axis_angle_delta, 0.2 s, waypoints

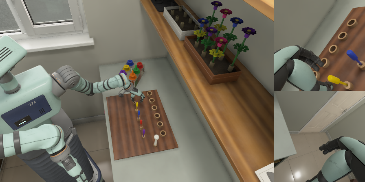R 481 38 363, 0 0 -100, 100 0 0, 81, tips 13 -10 103, 18 89 104, 3 90 105. L 213 565 138, 0 1 -100, -67 -75 0, 36, tips 12 -15 104, 18 -64 105, 3 -63 105. Base. Camera 800 37 1096, -50 45 -74, 66 75 1

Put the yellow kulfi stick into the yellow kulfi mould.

right position: 0.0 0.0 0.0; rotation: -1.00 -0.07 -0.02 0.1
left position: 0.0 0.0 -1.3; gripper: 2.9; thumb: 0.0 -0.6 0.0; index: 0.0 0.5 0.0; middle: 0.0 0.5 0.0
base: 0.0 0.0 0.0
